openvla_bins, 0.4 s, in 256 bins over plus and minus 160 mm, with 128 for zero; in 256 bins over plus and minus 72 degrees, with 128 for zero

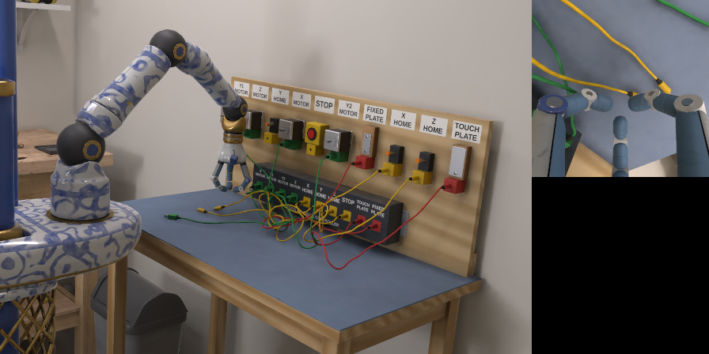R -109 42 2040, -7 97 22, -91 -16 38, 22, tips 0 -19 133, 17 9 133, -16 9 133. Base. Camera 582, 7 -97 -23

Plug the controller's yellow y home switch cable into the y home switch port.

121 145 138 128 131 129 27 128 131 126 124 126 126 132 126 126 128 128 128
